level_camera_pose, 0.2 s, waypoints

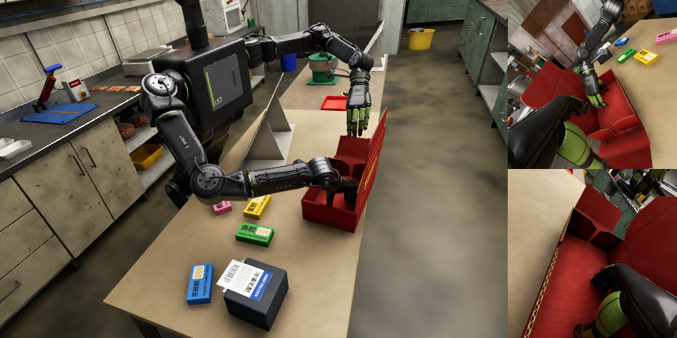R 187 659 712, 2 100 -1, 77 -1 64, 73, tips 16 1 124, 21 90 125, 4 90 125, -13 91 122, -27 90 109. L 277 495 917, -1 99 -13, 34 12 93, 96, tips 15 12 123, 21 -104 125, 4 -106 125, -13 -107 122, -28 -102 103. Base. Camera 1455, -8 56 82, 99 14 0
R547665428502600499577499564073t500500500i500500500m500500500r500500500l500500500 L569624479499599487534512593096t500500500i500500500m500500500r500500500l500500500 B500500500

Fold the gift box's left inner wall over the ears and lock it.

R546667428501600500577500564071t499503501m500501501l499503499 L574626490506600495532503595096i500498500m500500499l499498499
